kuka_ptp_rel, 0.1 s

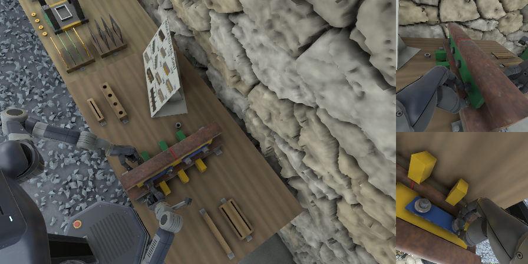R joints 54 35 -78 100 76 -80 125, 410 -6 85, -1 99 -12, -5 -12 -99, 17, tips 10 32 123, 24 64 125, 7 64 124, -10 41 57, -22 41 51. L joints 88 61 -119 122 48 -28 62, 393 104 89, 1 -71 -71, -100 -1 0, 9, tips 15 -30 124, 15 -64 125, 6 -43 74, -10 -40 66, -21 -39 60. Torso joints 559. Base. Camera 374 -294 1286, 27 30 -91, 83 -55 7

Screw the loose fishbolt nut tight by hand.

R: GRIP(2.7)
